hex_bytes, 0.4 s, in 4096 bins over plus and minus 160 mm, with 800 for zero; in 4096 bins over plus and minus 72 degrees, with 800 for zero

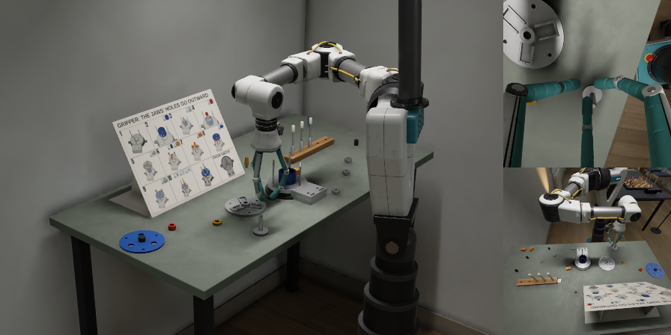R 45 946 1980, 1 100 0, 52 0 -86, 21, tips 0 -17 199, 15 9 200, -14 9 200. Base. Camera 1043, 0 40 92, 100 -1 0

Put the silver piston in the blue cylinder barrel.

6CE90A89F800800800E08800800800800800800800800800800800800
